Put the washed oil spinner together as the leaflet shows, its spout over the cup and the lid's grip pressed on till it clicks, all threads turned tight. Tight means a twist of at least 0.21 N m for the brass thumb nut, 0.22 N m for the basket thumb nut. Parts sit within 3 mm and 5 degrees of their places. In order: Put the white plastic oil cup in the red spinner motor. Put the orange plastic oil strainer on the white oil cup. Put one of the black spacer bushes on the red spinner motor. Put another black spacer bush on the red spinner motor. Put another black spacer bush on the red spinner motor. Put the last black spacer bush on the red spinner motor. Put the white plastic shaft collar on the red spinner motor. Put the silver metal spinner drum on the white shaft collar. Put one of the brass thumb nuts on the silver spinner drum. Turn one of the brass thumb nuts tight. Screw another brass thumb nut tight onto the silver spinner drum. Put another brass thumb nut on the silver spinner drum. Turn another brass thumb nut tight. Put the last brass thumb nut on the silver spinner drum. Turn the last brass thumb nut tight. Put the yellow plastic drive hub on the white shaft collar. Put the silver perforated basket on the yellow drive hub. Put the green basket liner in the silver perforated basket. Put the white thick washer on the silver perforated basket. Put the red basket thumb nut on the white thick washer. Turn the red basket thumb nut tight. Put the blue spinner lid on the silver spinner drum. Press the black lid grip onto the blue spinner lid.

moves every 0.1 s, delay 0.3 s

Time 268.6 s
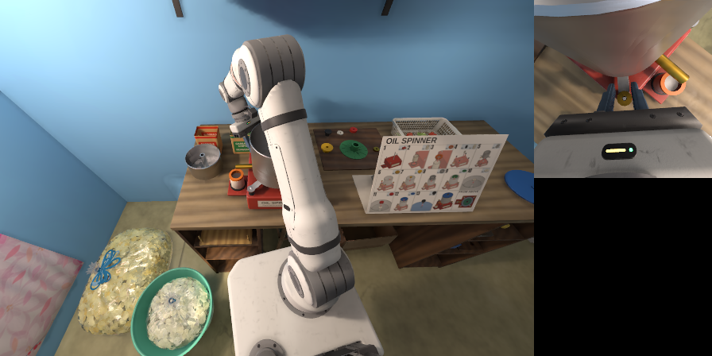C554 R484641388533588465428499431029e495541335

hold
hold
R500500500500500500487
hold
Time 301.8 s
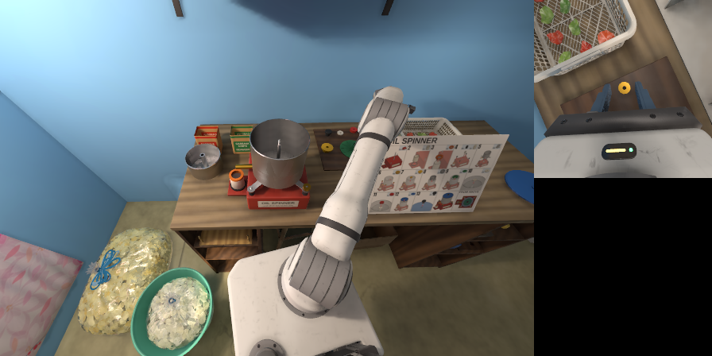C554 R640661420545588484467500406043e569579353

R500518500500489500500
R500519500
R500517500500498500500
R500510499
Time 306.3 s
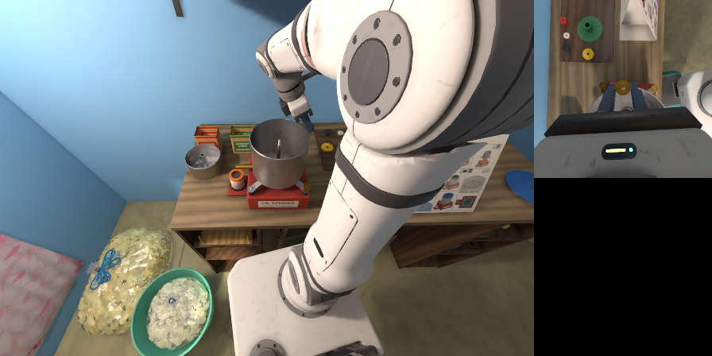C554 R525598368548588506513500401027e520515279

R451499473500497501500
R451500473499497501500
R451502474499497501500
R454511476499497501500
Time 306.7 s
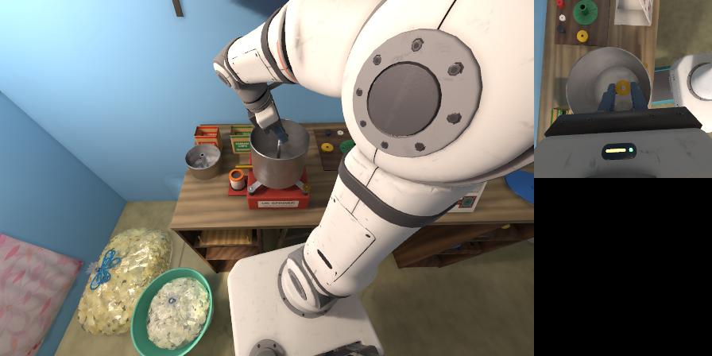C554 R504598356548588508517500401027e520515275

R459523478500497500500
R470538485500497500500
R481549492499497501500
R491554497499497501500
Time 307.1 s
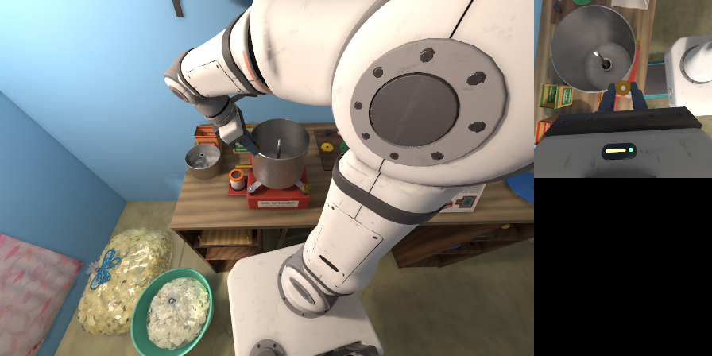C554 R484599345547588510522500402027e517515277

R497553500500497501500
R499546501
R500536500500498500500
R500520500
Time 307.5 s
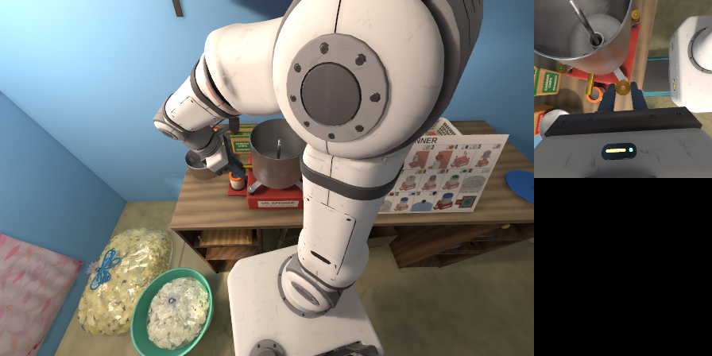C554 R475619341547588512526499403027e508517283

hold
hold
hold
hold
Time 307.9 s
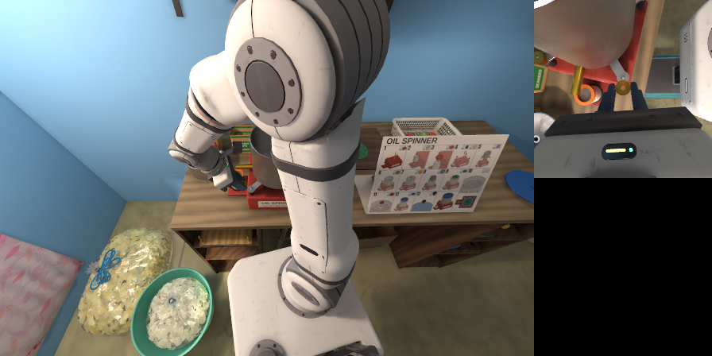C554 R475634341546588513529499404027e501519289

hold
hold
R507501502
R513503504
R515503504
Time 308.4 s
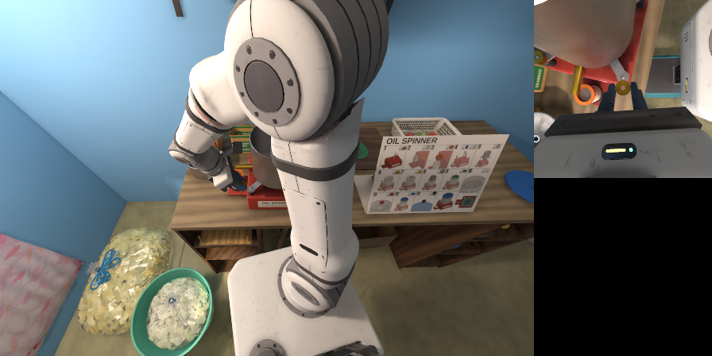C554 R475634341546588513529500404027e500519289

R511502504
R506504502
R502506501
R500506500
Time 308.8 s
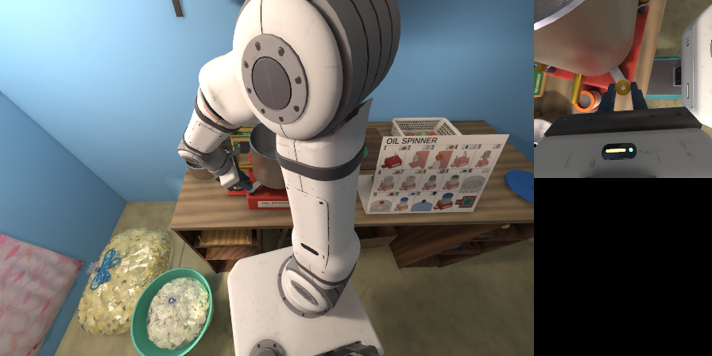C554 R480635342546588513529499404027e502519289

R500506500
R500507500
R500507500
R500505500
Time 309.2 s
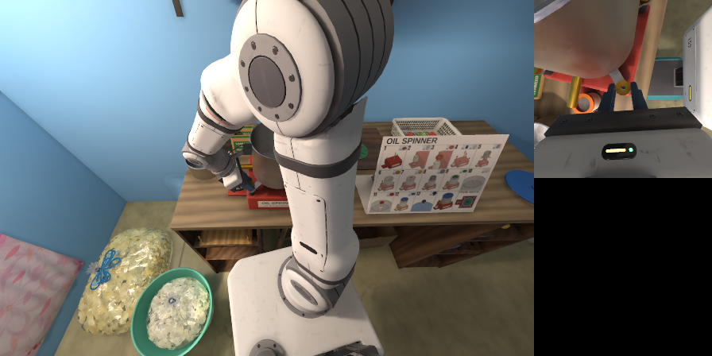C554 R481638343546588513528500404027e502519291

R500502500500500501500
hold
hold
R500502500500500500510
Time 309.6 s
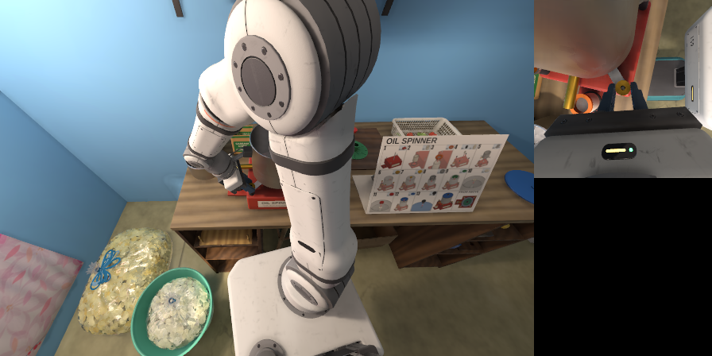C554 R481640343546588513528500404027e500519292

hold
hold
R501504500
R496503500
R486501499500500500491
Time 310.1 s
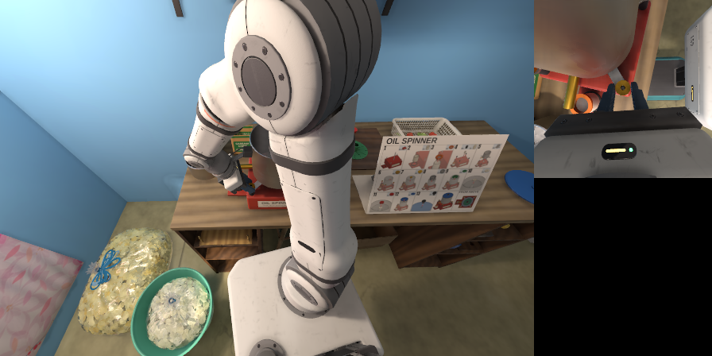C554 R481640343546588513528500404033e500519292

R485500496
R493499493
R510499496
R528500505
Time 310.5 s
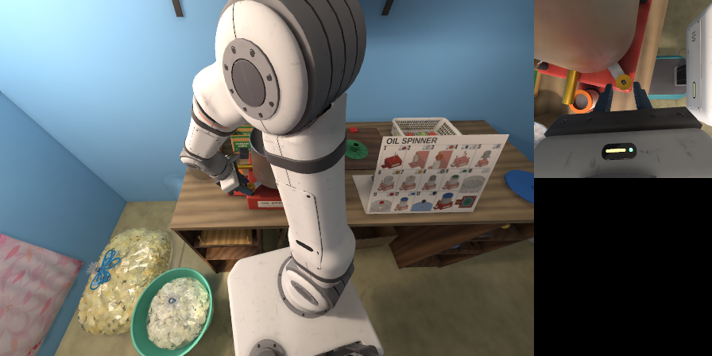C554 R478641342546588513528500404037e498520293

R531500510
R518500508
R494500503
R472500496
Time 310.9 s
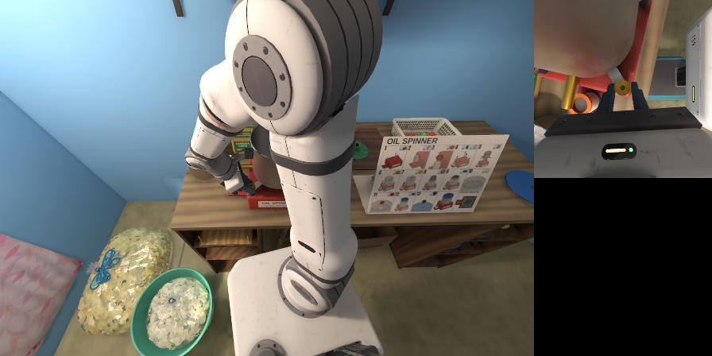C554 R484641343546588514529500404028e501519291

R469500491
R482500492
R506500497500500501500
R529499504
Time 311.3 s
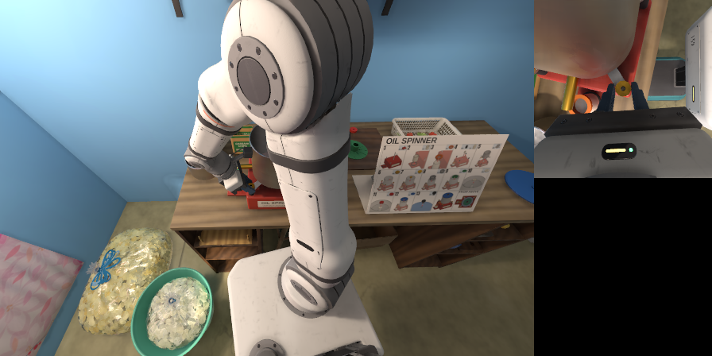C554 R479641342546588513528499404028e499520293

R530499509
R518500508
R494500503
R472500496
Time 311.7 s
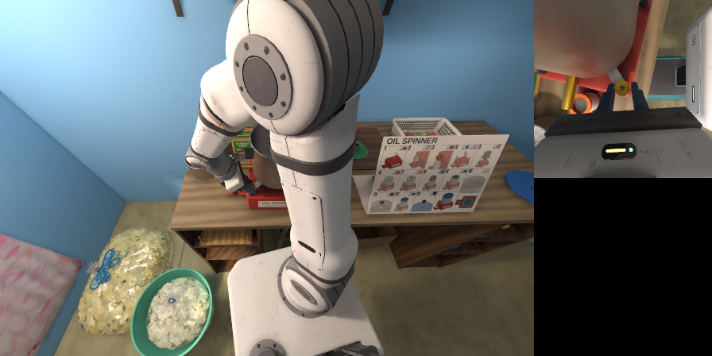C554 R484641343545588513529500404028e501519291

R469500491
R482500492
R506500497
R528499504
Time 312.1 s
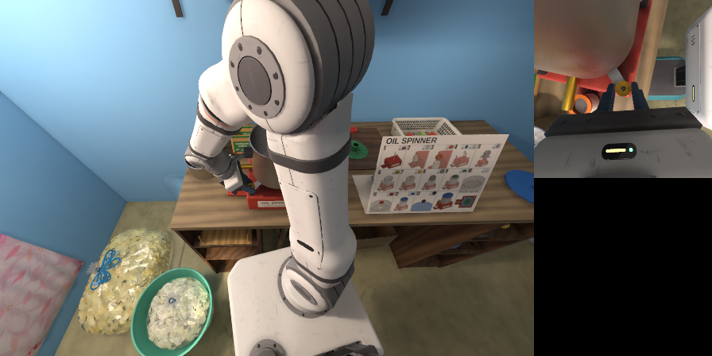C554 R479641342546588513528499404028e499520293

R530499509
R517500508
R494500503
R472500496
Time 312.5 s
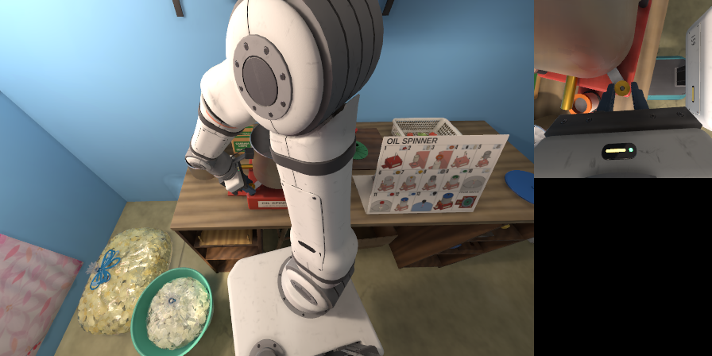C554 R483641343545588513529500404029e501519291

R469500492
R483500491
R506500496
R528499504
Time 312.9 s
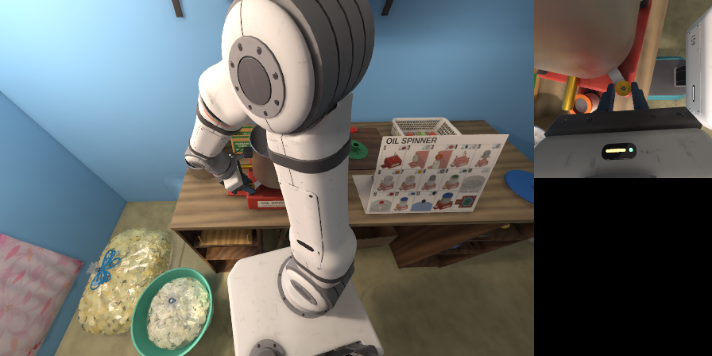C554 R479641342546588513528499404028e499520293

R531499510
R518500508
R494500503
R472500496
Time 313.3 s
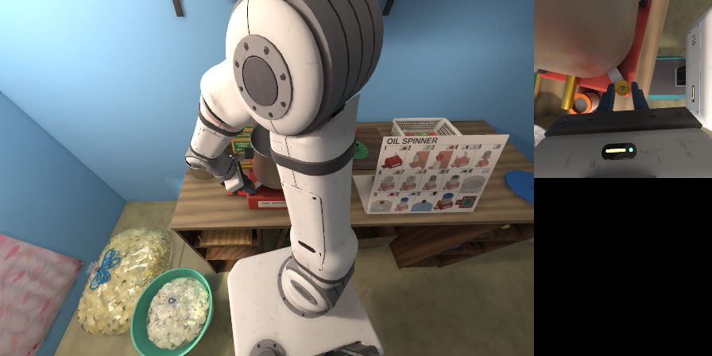C554 R484641343545588513529500404028e501519291

R469500491
R482500492
R506500497
R528499504
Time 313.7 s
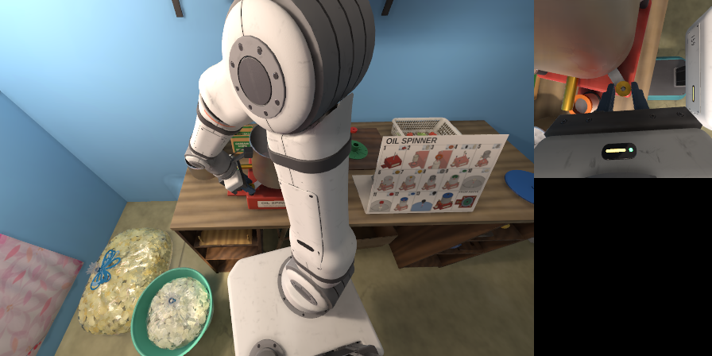C554 R479641342546588513528499404028e499520293

R530499509
R518500508
R494500503
R472500496
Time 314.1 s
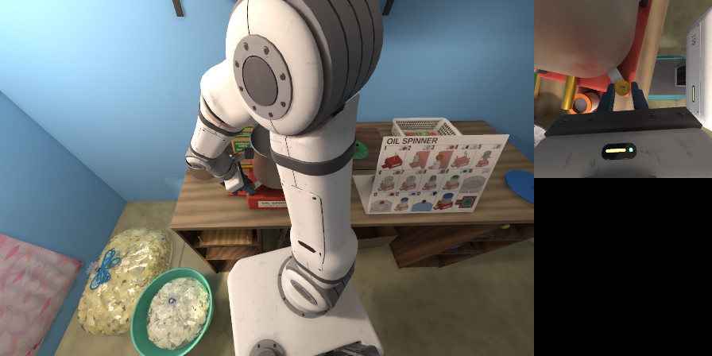C554 R484641343545588513529500404028e501519291

R469500491
R482500492
R506500497
R528499504
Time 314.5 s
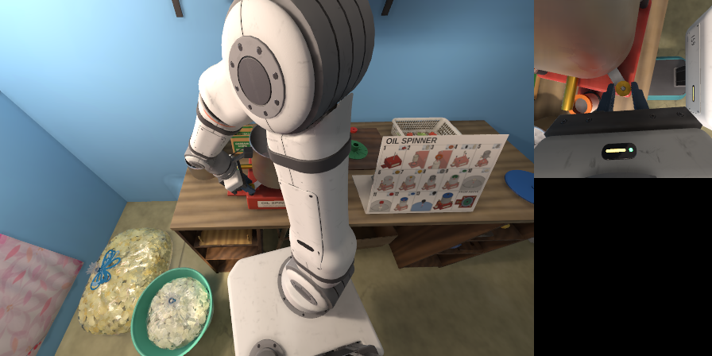C554 R479641342546588513528499404028e499520293

R530499509
R518500508
R494500503
R472500496
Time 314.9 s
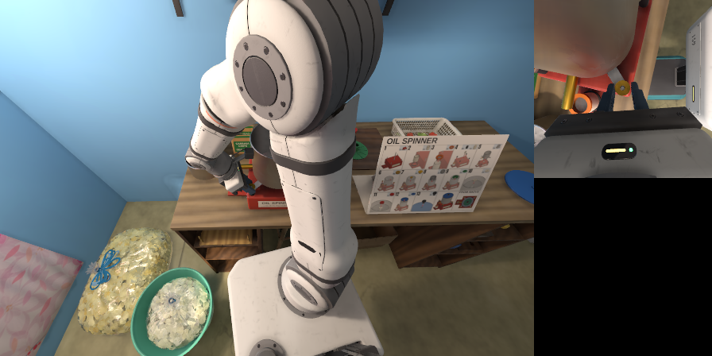C554 R483641343545588514529500404028e501519292

R469500491
R483500492
R507500497
R528499504
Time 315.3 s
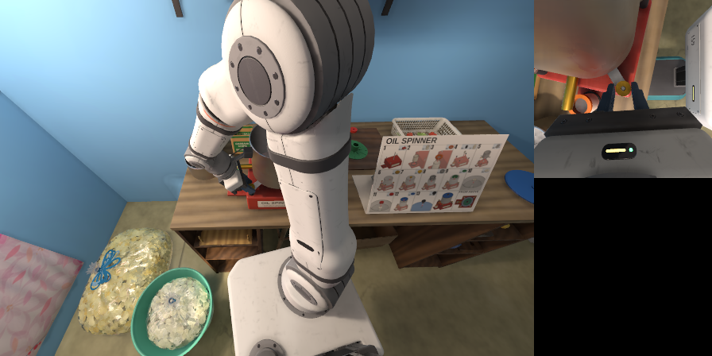C554 R479641342546588513528499404028e499520293

R530499509
R517500508
R494500503
R473500496
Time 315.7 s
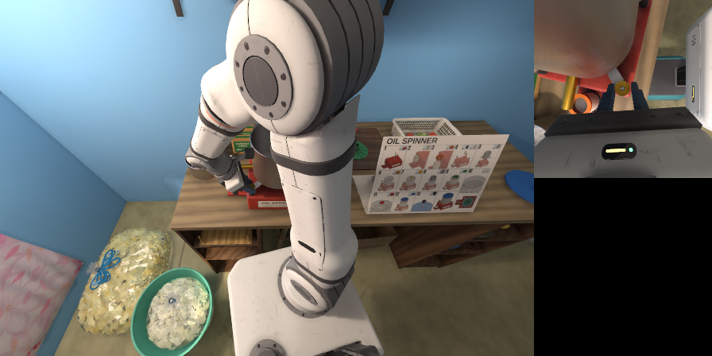C554 R483641343545588514529500404029e501519291

R469500491
R482500492
R506500497
R528499504
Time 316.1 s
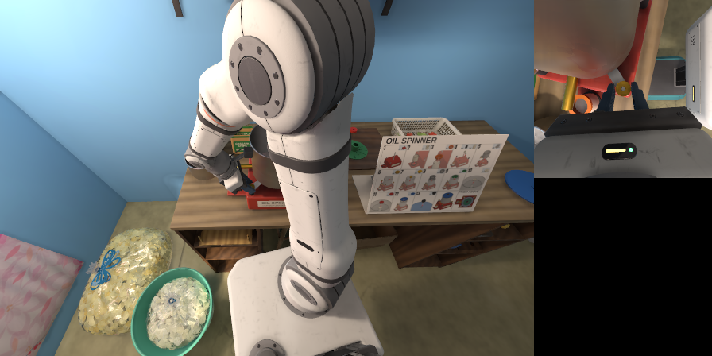C554 R479641342546588513528499404028e499520293

R530499509
R517500508
R494500503
R473500496
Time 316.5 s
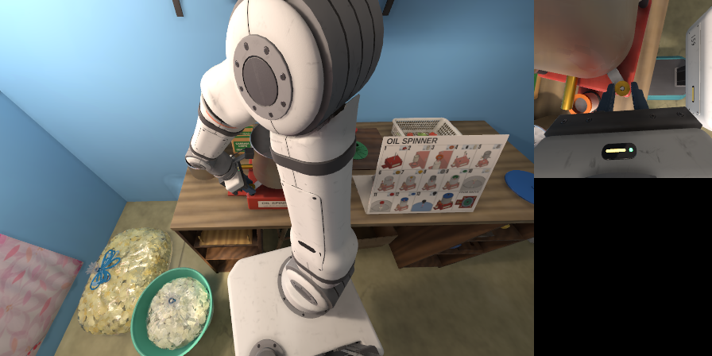C554 R483641343545588514529500404029e501519291

R469500491
R483500491
R506500497
R528500505
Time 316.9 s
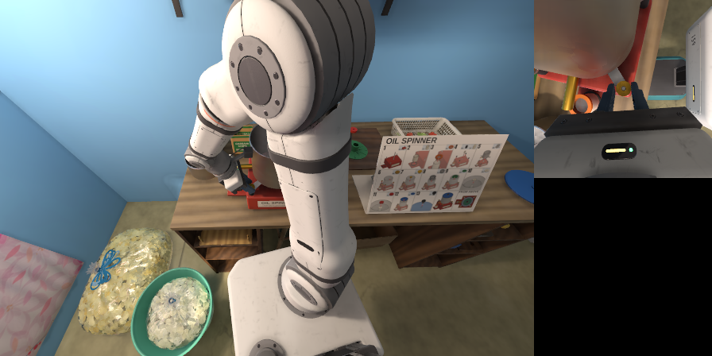C554 R479641342546588513528499404029e499520293

R530500509
R516500508
R500499504
R490500498
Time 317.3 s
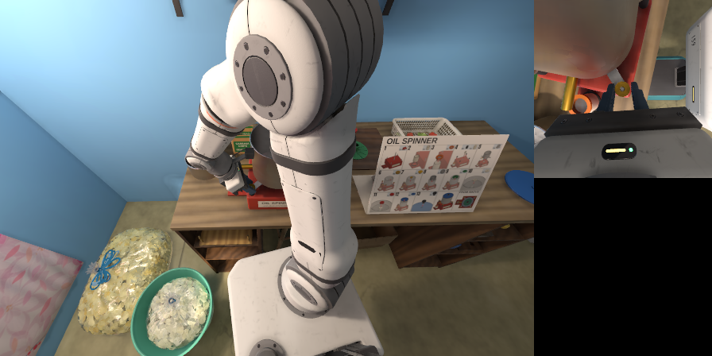C554 R484641343545588514529500404029e500519292

R489500495
R492500497
hold
hold
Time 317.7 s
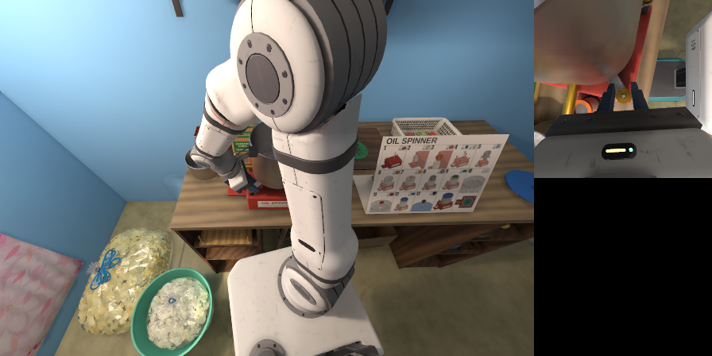C554 R483641343546588513528499404028e501519292

hold
R488500498
R479500496
R483500494
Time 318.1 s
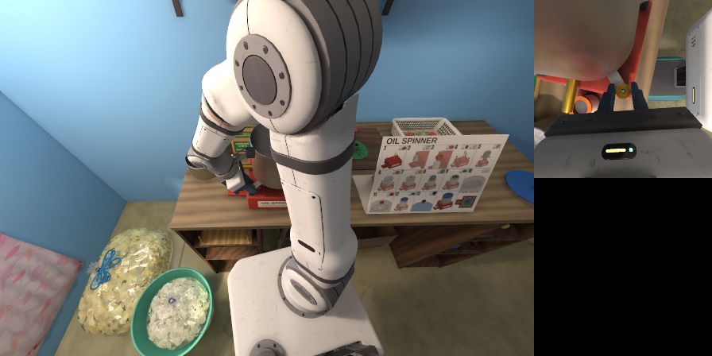C554 R482641343546588513528500404028e500519292

R497499495
R519499500
R532500508
R527502509
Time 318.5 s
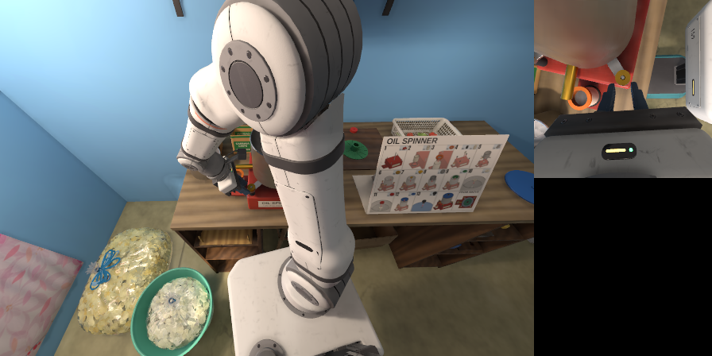C554 R477641341546588513528499404028e498520293

R509501506
R483500499
R468500492
R473500491
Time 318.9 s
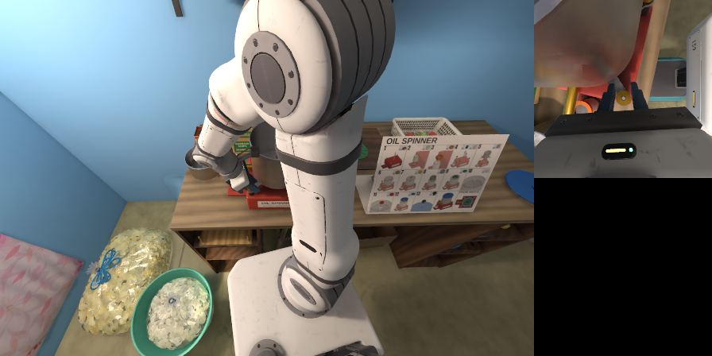C554 R485641344545588513529500404028e501519292

R492500494
R518499500
R532499508
R525501509
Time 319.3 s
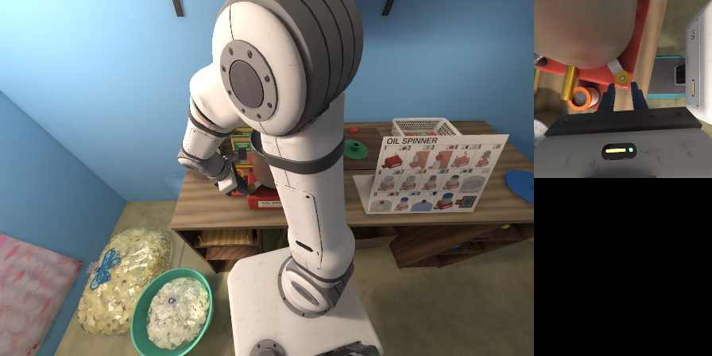C554 R477641341546588513529499404028e498520293

R509501506
R495500500
R489500495
R491500495
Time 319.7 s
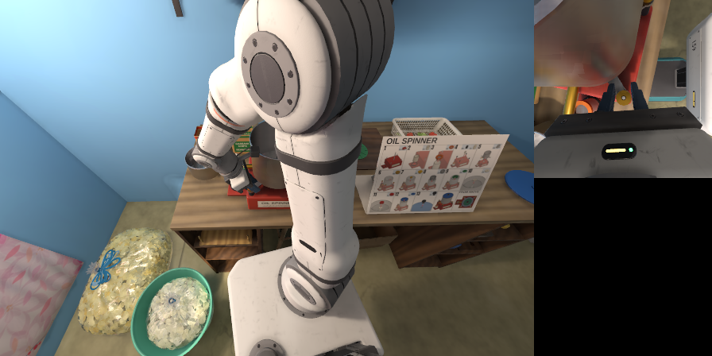C554 R485641344545588513529500404028e502519292

R495500498
hold
hold
R500500500500492500500
